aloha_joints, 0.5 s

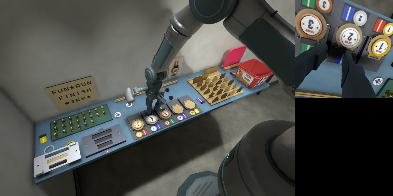R joints -4 59 98 15 21 6, 589 67 52, 3 10 -99, 27 96 10, 36. Torso joints 211. Base. Camera 195 440 733, 51 -46 -73, -67 -74 0
[-0.076, 1.029, 1.713, 0.270, 0.373, 0.096, 0.40, 0.211, 0.000, 0.000, 0.000]

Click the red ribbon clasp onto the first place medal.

[0.050, 0.910, 1.806, 0.193, 0.464, 0.071, 0.16, 0.211, 0.000, 0.000, 0.000]
